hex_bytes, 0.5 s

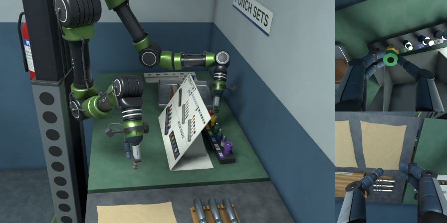R -78 700 841, 0 100 0, -29 0 96, 34, tips 0 -26 146, 12 25 147, -12 25 147. L 273 840 1422, 0 100 1, -19 0 -98, 23, tips 0 21 145, 12 -20 147, -12 -19 146. Base. Camera 1798, 2 52 85, 100 -4 0

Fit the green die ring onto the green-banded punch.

800800800800800800BA480080080080080080080080080088F9CB8807F780E9D7EF1800800800800800800800800800800800800
